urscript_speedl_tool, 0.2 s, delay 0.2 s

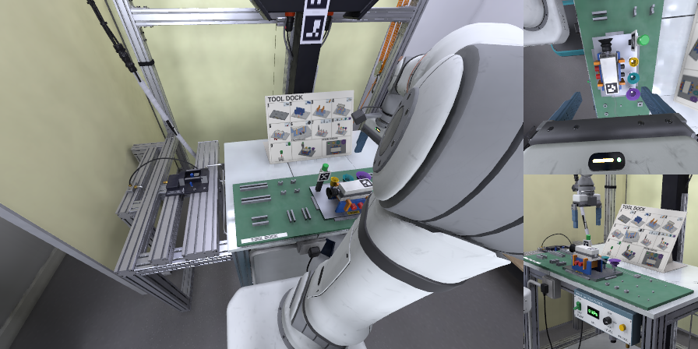R 317 337 405, 3 100 1, -17 0 99, 110. Camera 562, 0 69 72, 100 0 0

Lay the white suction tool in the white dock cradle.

halt
